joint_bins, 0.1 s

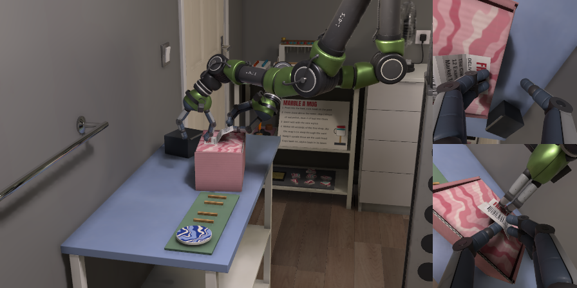R joints -15 -11 103 35 -69 14, 517 -19 177, 80 37 -46, 60 -51 62, 6, tips 0 -13 144, 12 10 145, -12 10 146. L joints -25 20 73 -35 -64 -125, 625 37 150, 8 2 -100, 92 38 8, 53, tips 0 36 145, 12 -34 146, -12 -34 146. Torso joints 784. Base. Camera 29 1607 702, 30 -90 -33, -95 -31 -2

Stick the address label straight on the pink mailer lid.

128 132 127 125 118 134 112 128 118 127 128 132 128 128 135 128 128 128 128 128 128 128 108 128 128 128 128 128 128 128 128 128 128 128 128 128
